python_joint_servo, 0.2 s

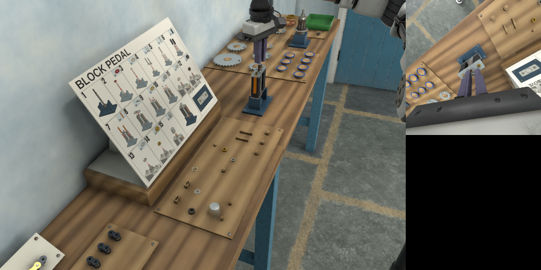R joints 85 94 -81 96 96 -99 -147, 661 -315 177, -1 1 -100, 36 93 0, 9. Torso joints 687. Camera 354 624 643, 39 -69 -61, -89 -45 -7
arm.servo_j([1.480, 1.647, -1.413, 1.673, 1.670, -1.725, -2.572])
arm.gripper.move(0.009)
torso.move(0.687)

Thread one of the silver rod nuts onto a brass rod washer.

arm.servo_j([1.475, 1.639, -1.414, 1.585, 1.637, -1.728, -2.798])
arm.gripper.move(0.007)
